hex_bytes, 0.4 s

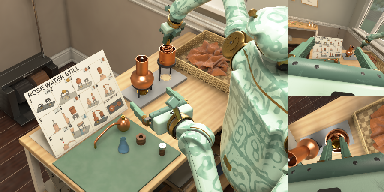R 113 1086 1686, -20 94 27, 81 0 59, 21. L 25 775 903, -51 7 85, 86 -2 52, 110. Base. Camera 1319, 0 65 76, 100 0 0

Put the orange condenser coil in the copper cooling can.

7BF8008AF800800800FFF800800800800800800000800800800
